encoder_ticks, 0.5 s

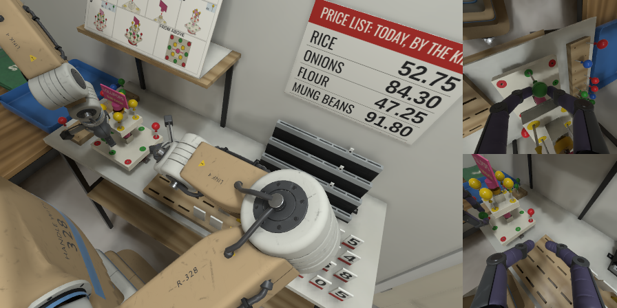R joints 124 22 -118 125 -26 -20 -135, 412 2 1071, 45 62 -64, 81 -59 0, 17, tips 0 -17 146, 0 17 146. L joints 133 4 -122 127 -68 16 105, 337 215 1000, 21 33 -92, 7 93 35, 19, tips 0 18 146, 0 -18 146. Torso joints 507. Base. Camera 118 -365 1617, 55 32 -77, 62 -78 12
3461,2298,706,3467,1749,1824,511,17,0,-17,146,0,17,146,3561,2094,661,3489,1272,2225,3240,19,0,18,146,0,-18,146,507,0,0,2048

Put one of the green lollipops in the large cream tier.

3461,2298,706,3467,1749,1824,511,17,0,-17,145,0,17,146,3550,2067,658,3490,1264,2202,3268,4,0,10,143,0,-5,142,507,0,0,2048
